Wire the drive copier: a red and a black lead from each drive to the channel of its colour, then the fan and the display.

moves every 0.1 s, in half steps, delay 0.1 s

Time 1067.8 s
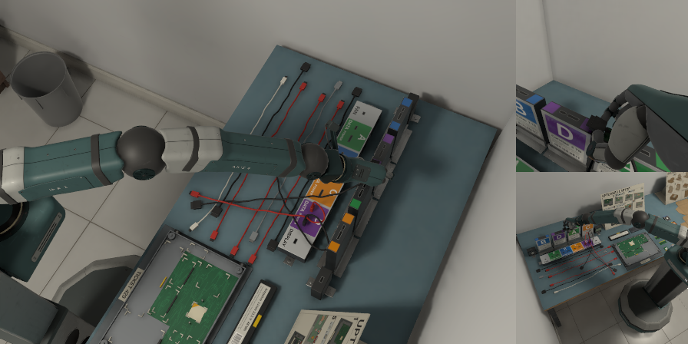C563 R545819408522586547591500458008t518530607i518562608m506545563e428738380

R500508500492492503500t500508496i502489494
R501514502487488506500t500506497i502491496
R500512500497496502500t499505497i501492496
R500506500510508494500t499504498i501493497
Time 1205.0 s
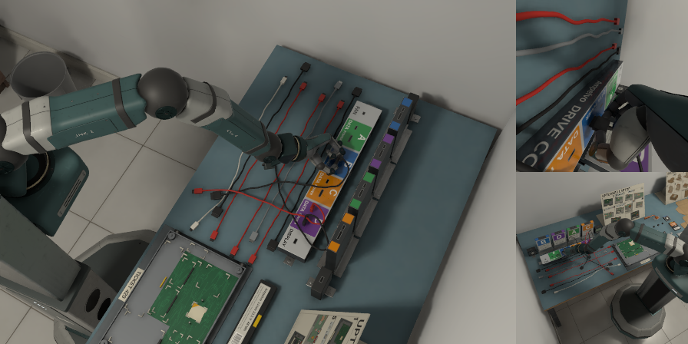C563 R528846425568561458549506587007t515532606i518563607m506545563e436734410

Rt506524486i505477486
R495516496503502501500t506526485i505476485
R496518498506504499500t506526484
R494520499505504497500
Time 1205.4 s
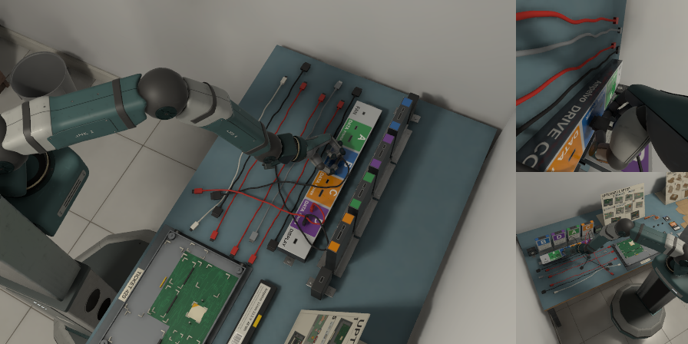C563 R529846425567561459550503586007t515532605i518563607m506545563e436734410

R493522497505504497500
R492522495505504497500
R492524495505504497500t507524486i505475484
hold
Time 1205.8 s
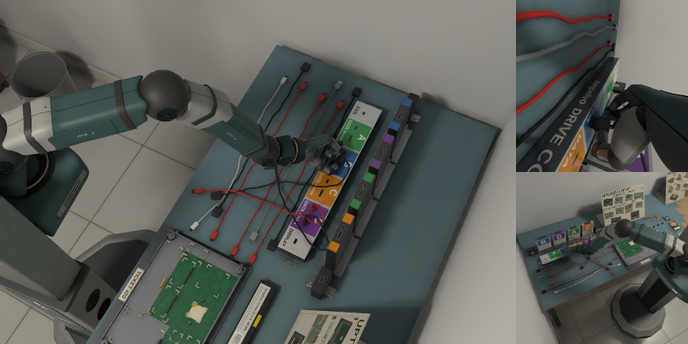C563 R528846425568561460552497585005t513534604i518564607m506545563e437736410

hold
hold
R493516497
R496510498
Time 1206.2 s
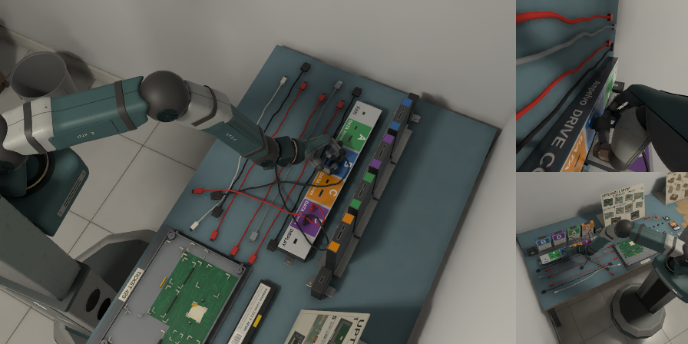C563 R528846425569561460552497585005t512534603i518564607m506545563e437736410

hold
hold
R497508499497500502500t508522489i505475485
R498504501497498502500t507519491i504478487
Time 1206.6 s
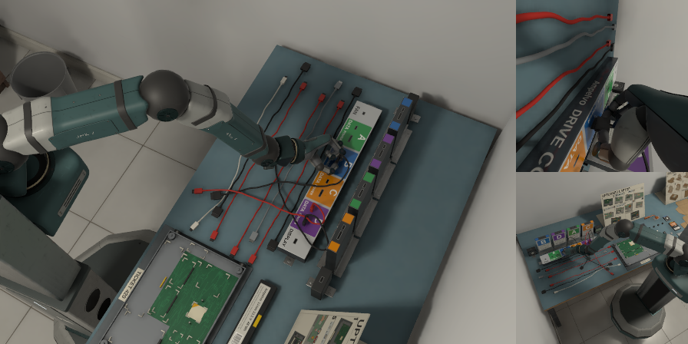C563 R528846425568561460552498585005t512534604i518564607m506545563e437735410

R501504502497498502500t507517492i504479489
R501504502497498502500t507516492i504480489
R501506502500500500500t506516493i503481490
R501508502t506515493i504482490
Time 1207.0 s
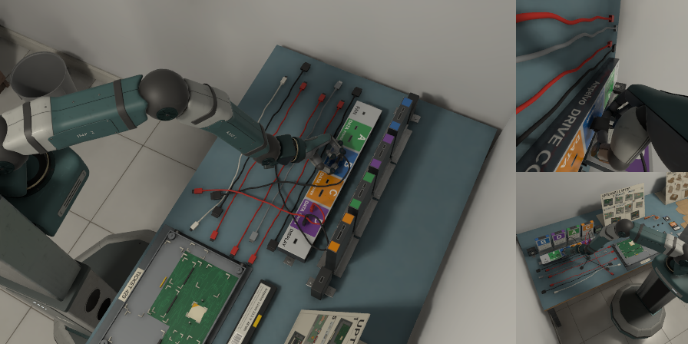C563 R529846425568562460552499586006t513533605i518563608m506545563e437735410

hold
Rt506514494i503483491
hold
Ri503484491
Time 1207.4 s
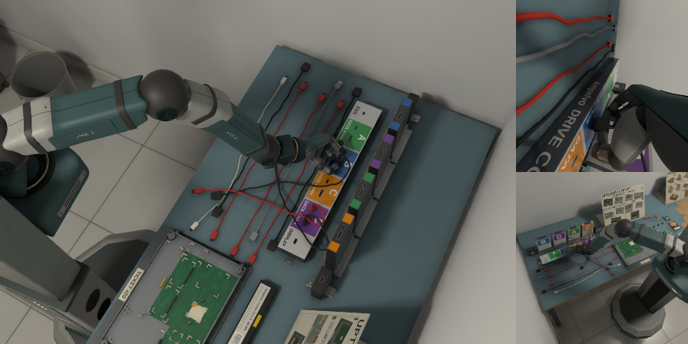C563 R529846425568562460552499586006t513533605i518563608m506545563e437735410

R500506500502500499500
R500506500502502496500i503484492
R500504500503502493500
R500502500505502492500
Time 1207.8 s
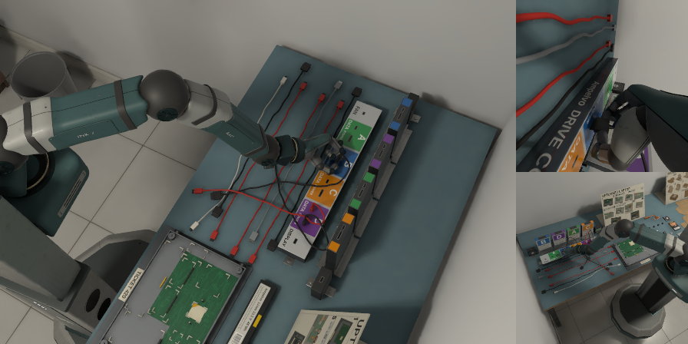C563 R528846425569561461552496585006t513533605i518563608m506545563e437736410

R499502498506504491500
R499502498509504492500
R500504500507504493500
R500506500506502494500
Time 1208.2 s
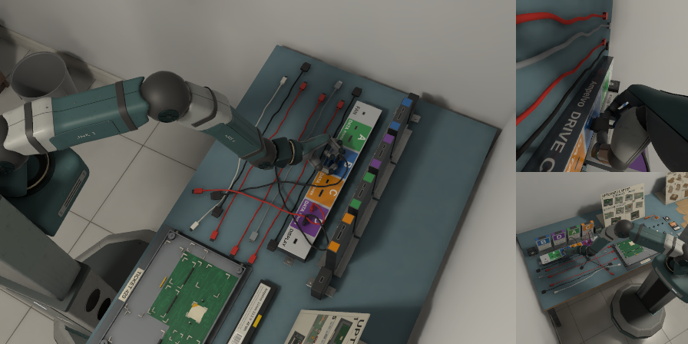C563 R528846425571559462554489584006t513533605i518563608m506545563e437737410

R500508500504502495500
R500510500505502497500
R499512498
hold
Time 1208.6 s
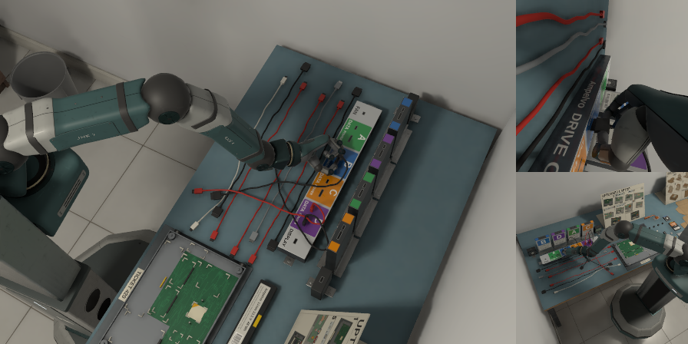C563 R528846425572558463554485583006t511533604i518563608m506545563e437738410

hold
R500510500503502498500
R500508500505502497500
R500508500507504496500
R502510499509504495500
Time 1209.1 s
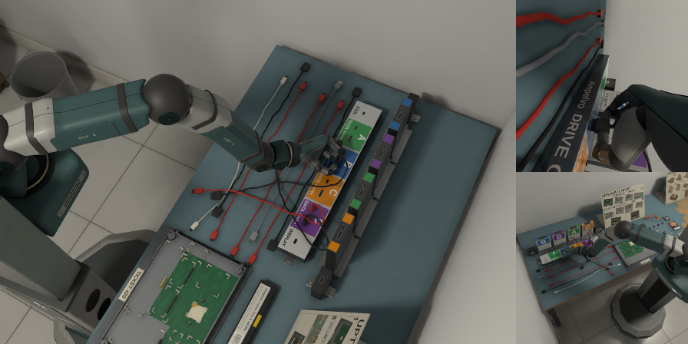C563 R528846425573558464555482582006t511533604i518563608m506545563e437739410

R501512497510504494500
R499512498509504495500
hold
hold
